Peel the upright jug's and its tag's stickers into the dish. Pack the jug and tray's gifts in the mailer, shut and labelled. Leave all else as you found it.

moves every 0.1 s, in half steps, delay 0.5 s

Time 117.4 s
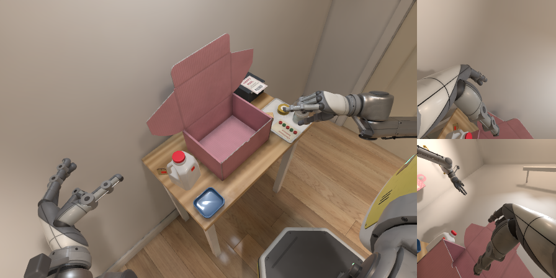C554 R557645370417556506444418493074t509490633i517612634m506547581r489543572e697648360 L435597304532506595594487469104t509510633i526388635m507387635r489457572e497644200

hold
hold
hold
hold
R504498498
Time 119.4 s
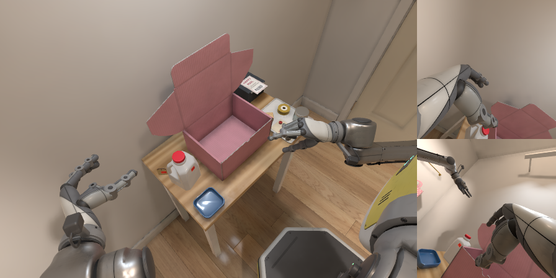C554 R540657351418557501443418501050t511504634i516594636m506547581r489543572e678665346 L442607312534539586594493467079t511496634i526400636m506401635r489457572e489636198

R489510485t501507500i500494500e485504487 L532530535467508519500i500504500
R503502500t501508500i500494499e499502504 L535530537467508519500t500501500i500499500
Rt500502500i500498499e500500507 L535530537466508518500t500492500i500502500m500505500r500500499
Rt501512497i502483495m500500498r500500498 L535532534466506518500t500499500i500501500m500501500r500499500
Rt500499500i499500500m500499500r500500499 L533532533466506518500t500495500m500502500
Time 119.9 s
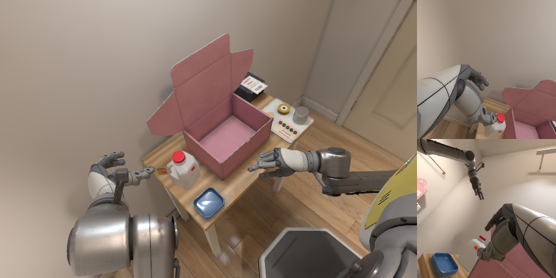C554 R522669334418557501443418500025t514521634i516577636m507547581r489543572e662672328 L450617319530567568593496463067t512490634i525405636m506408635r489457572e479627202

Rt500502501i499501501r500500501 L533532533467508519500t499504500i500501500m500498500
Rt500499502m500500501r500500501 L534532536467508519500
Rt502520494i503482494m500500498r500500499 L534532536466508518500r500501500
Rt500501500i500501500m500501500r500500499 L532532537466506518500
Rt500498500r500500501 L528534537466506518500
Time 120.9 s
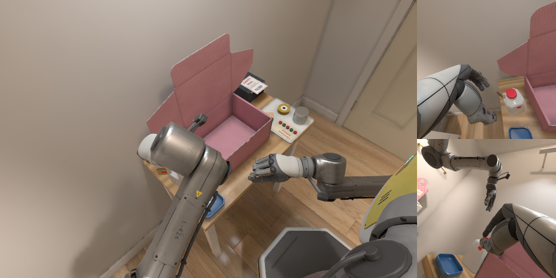C554 R522670334418557501443418500000t517538632i518561633m507547580r489543570e662673328 L464636335507599513588500453064t512489634i525409636m506409635r489457572e460619239

L482544543
L494516515
hold
L502498497502500501500
R504502498 L500502503
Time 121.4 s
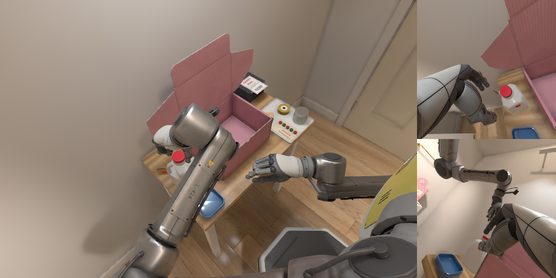C554 R522670334418557501443418500010t515532634i517569635m507547580r489543571e662673328 L463651349501600499587499450064t512490634i525409636m506409635r489457571e462624255

R506528487 L495528521502500501500e504506512
R512550476 L490552535e509514519
R510540478e503494443 L492550529
Re502496487 L498532513502500501500
L500522503
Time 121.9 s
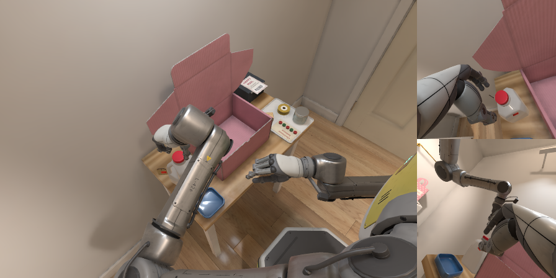C554 R522670333418557501443418500010t515532634i517569635m507547580r489543571e662672328 L461655353500600500587500450064t512490634i525409636m506409635r489457571e463626256

L502522501
L503522500
L503522500
L503522500
L503522500
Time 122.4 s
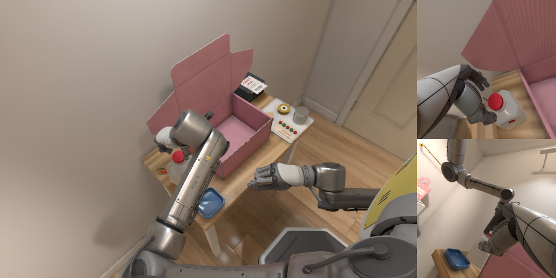C554 R523677330418557501443418500010t515532634i517569635m507547580r489543571e663671317 L459665358500600500587500450064t512490634i525409636m506409635r489457571e465629259

L503520500
L503520500
L503512500
hold
hold
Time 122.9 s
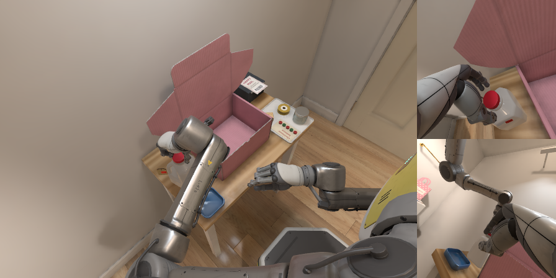C554 R523677330418557501443418500010t515532634i517569635m507547580r489543571e663671317 L459671358500600500587500450064t512490634i525409636m506409635r489457571e467632258

hold
hold
hold
L504496498
hold
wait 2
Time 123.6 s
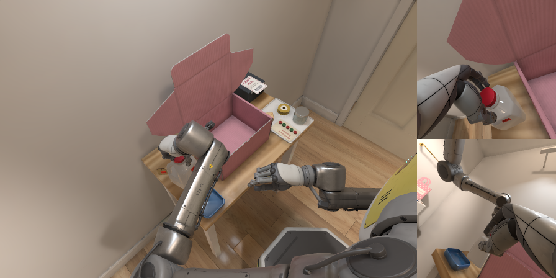C554 R523677330418557501443418500010t515532634i517569635m507547580r489543571e663671317 L459675358500600501587501450064t512490634i525409636m506409635r489457571e468633257

Lt500497500i500503500m500503500
Lt501496500i500504500m500505500
Li500504500
Lt501496500i500505500m500505500
Lt501496500i500505500m500505500
Lt501496500i500505500m500505500
Lt501496500i500506500m500505500
Lt501496500i500506500m500505500
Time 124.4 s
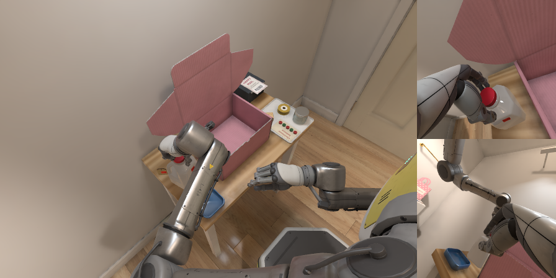C554 R523677330418557501443418500010t515532634i517569635m507547580r489543571e663671317 L460675358500600500587501450058t512486634i525412636m506413635r489457571e468633257

Lt501496500i500506500m501505500
Lt501496500i500506500m501505500
Lt500500499i500502500m500505500
Lt501491499i500505499m500503499r500500499
Lt502474494i499512497m499510496r500500497
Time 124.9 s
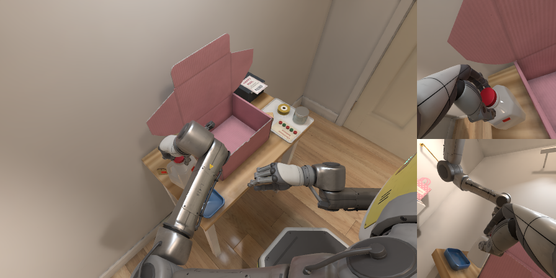C554 R523677330418557501443418500010t515532634i517569635m507547580r489543571e663671317 L460674358500600501587501450044t513481634i525420636m506421635r489457571e468633257

Lt504459487i498519494m499516493
Lt505458485i497521493m499518492r500500497
Lt505458484i497523492m500520492r500500497
Lt505458484r500500497
Lt504459485i497524493r500500497
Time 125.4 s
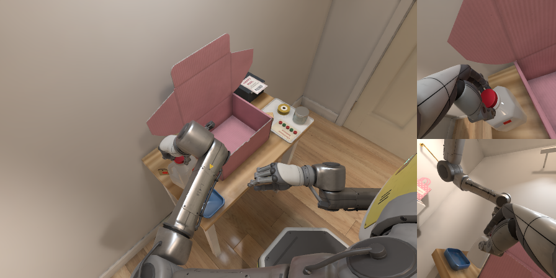C554 R523677330418557501443418500010t515532634i517569635m507547580r489543571e663671317 L460675358500600501587501450039t514479634i526424636m507425635r489457570e468633257

Lt505458485r500499497
L504490501t505458484r500499497
L507478497t505458484r500499497
L507468493t505458484
L507466490t505458484r500499498
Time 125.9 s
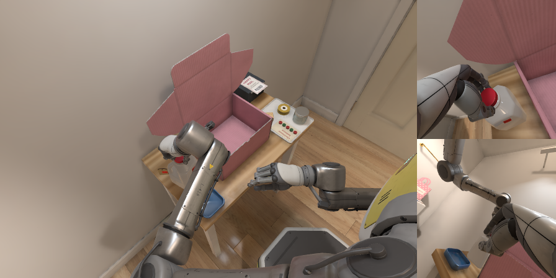C554 R523677330418557501443418500010t515532634i517569635m507547580r489543571e663671317 L460674358500600501587500450036t514477634i527424635m507425635r489457566e468633257

L507472483506498499500t505458484
L506482470518492495500t505458484r500498499e502504452
L505492457529488493500t505458484e511516425
L506496450535484492500t505458484e520522412
L505500447535484492500t505458484
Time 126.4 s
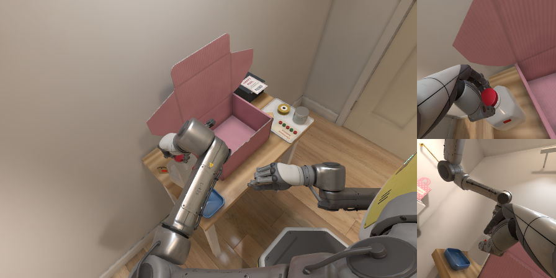C554 R523677330418557501443418500010t515532634i517569635m507547580r489543571e663671317 L461670357500600501587501450036t514477634i527425636m507426635r489455562e467631257

L505502447535484492500t505458484
L505506447535484492500t505458484i496524492
L507506449536484491500t505458484
L508508450536484491500t505458484
L512510452535484492500t505458484
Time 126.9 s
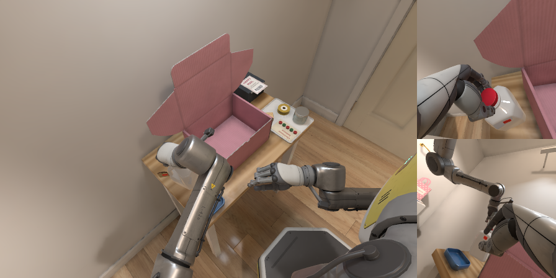C554 R523677330418557501443418500010t515532634i517569635m507547580r489543571e663671317 L462667348504597524592506460036t514477634i527424636m507426635r489454561e470635238

L513514453535484492500t506458484
L515516457535484492500t506458484
L516518460535484492500t506458484
L518520461536484491500t506458484m498519493e601540446
L518524461536484491500t506458484e611542456
